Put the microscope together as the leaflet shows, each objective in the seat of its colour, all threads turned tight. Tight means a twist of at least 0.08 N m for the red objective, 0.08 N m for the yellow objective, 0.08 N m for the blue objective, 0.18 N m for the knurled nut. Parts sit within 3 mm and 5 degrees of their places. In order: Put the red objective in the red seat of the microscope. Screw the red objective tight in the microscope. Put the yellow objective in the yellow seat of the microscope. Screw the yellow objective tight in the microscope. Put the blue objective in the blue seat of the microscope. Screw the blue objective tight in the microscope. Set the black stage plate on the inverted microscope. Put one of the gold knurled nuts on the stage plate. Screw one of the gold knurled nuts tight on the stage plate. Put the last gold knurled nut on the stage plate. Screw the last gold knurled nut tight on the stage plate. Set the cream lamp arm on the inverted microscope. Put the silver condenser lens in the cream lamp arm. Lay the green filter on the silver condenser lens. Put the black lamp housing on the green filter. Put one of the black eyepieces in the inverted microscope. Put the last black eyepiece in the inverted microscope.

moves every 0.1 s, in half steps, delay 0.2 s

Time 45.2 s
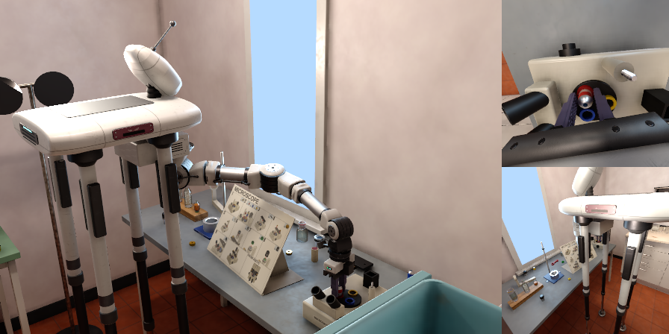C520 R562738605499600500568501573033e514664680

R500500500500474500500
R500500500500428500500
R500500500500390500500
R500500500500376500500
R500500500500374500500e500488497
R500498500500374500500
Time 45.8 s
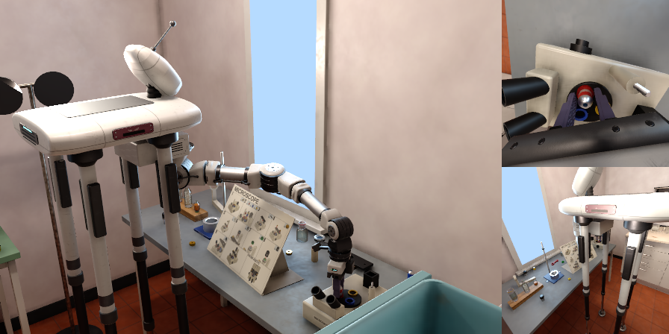C520 R562738605499600500522500597033e514663680

R501498499500374500500
R500502500500374500500
R500500500500374500500
R500500500500374500500
R500500500499374499500
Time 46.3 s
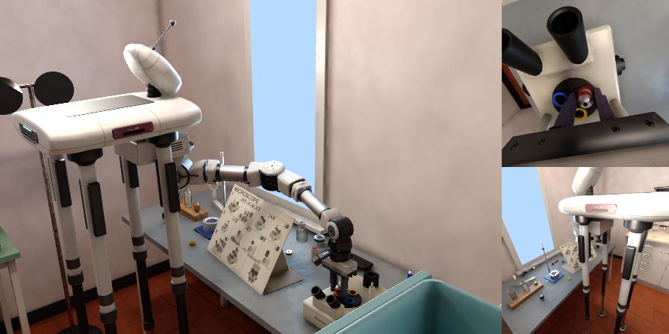C520 R562738605499600500424500565033e514661679

R500500500499374499500
R500498500499374501500
R500498500499374501500e499488496
R500500500500374500500
R500500500500374500500
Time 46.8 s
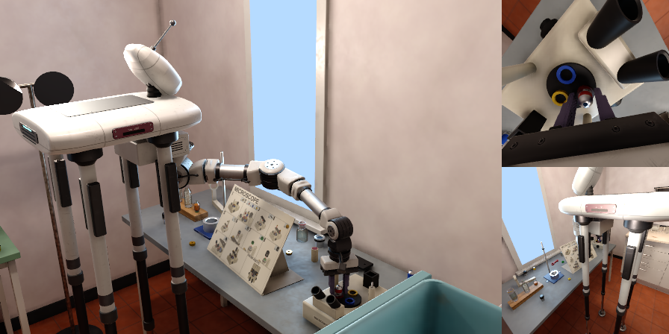C520 R562738604499600500407499463033e514659678

R500500500500374500500
R500500500500374500500
R500500500500374500500
R500500500500374500500
R500500500500374500500
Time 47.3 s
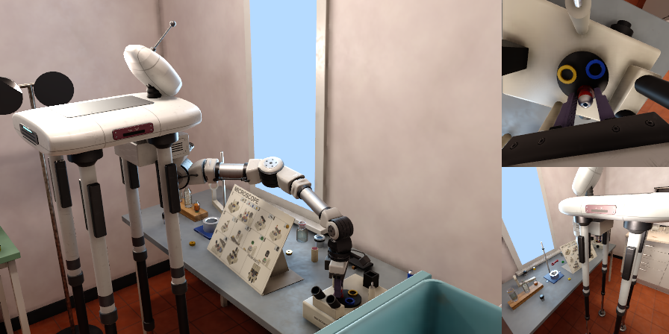C520 R562738604499600500489500401033e513657677

R500500500500374500500e496484496
R500498500499374499500
R500500500500374500500
R500500500499374501500
R500500500499374501500
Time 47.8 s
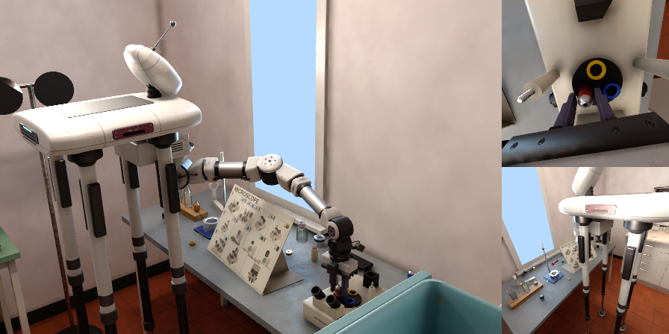C520 R562738604500600500583500444033e513654676

R501500501500400500486
R500500500500446500500
hold
hold
hold
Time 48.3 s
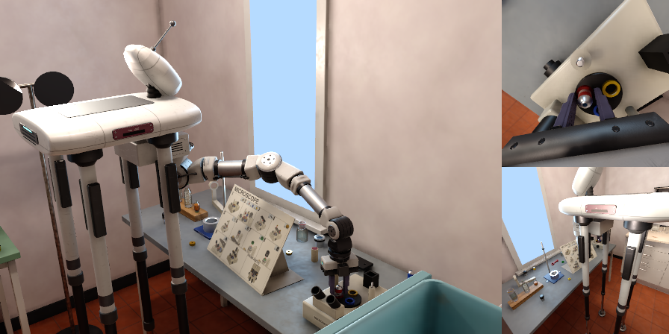C520 R562738604499600500598501519023e512652675

hold
R501500501500526500494
R501500501501572499500
R500500500501610499500
R500500500500624500500
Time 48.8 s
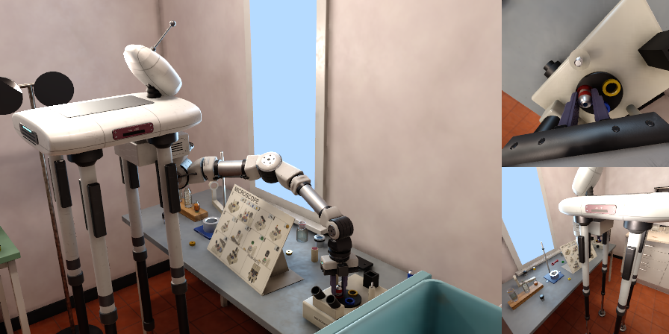C520 R562738604499600500600501498023e512652676

R500500500500626500500
R500500500501626499500
R500500500501626499500
R500500500500626500500
R500500500500626500500
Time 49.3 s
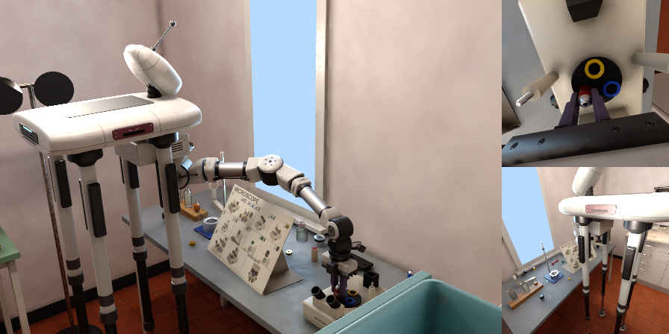C520 R562738604499600500546500411023e513656677

R500500500500626500500
R500500500500626500500e500504503
R500500500501626499500
R500500500501626499500
R500500500500626500500
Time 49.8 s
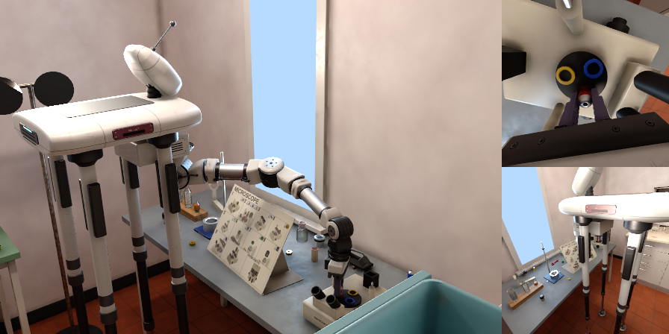C520 R562738604499600500443500418023e513658678

R500500500500626500500
R500500500500626500500
R500500500500626500500
R500500500500626500500
R500500500500626500500
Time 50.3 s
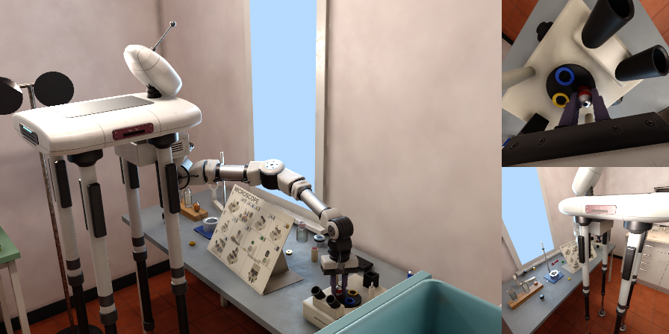C520 R562738604499600500403499523023e514660679

R500500500500626500500
R500500500500626500500
R500500500500626500500
R500500500500626500500
R500500500501626499500
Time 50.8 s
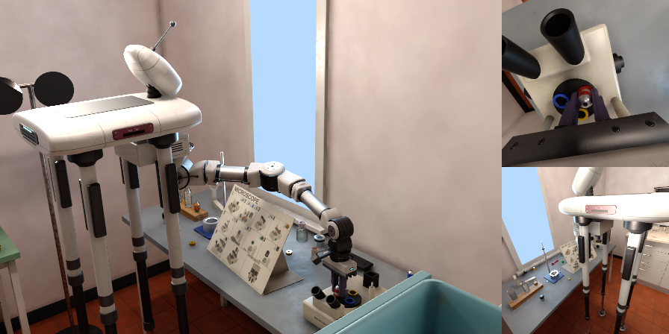C520 R562738604499600500475500597023e514663679

R500500500500626500500
R500500500500626500500
R500500500500600500500
R500500500500554500500
R500500500500518500500
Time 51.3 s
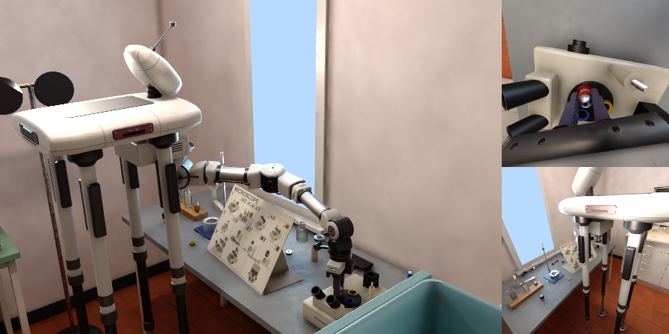C520 R562738605499600500562501578023e514664679

hold
hold
R500500500500500500510
hold
hold
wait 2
